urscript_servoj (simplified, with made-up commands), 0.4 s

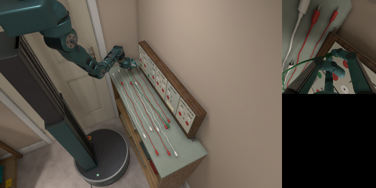R joints -43 20 73 -6 -85 40, 510 285 932, 76 3 -65, 65 3 76, 21, tips 0 30 106, 13 8 152, -10 6 151. Torso joints 836. Base. Camera 151 -727 1864, 23 59 -77, 92 -39 -2
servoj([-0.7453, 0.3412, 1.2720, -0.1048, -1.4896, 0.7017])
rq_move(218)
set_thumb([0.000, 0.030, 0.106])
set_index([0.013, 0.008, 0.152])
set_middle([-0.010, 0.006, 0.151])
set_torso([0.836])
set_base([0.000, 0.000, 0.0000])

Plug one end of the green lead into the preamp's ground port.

servoj([-0.7360, 0.3558, 1.2470, -0.1019, -1.4796, 0.6976])
rq_move(244)
set_index([-0.002, -0.001, 0.144])
set_middle([0.004, -0.003, 0.143])
set_base([0.000, 0.000, -0.0003])
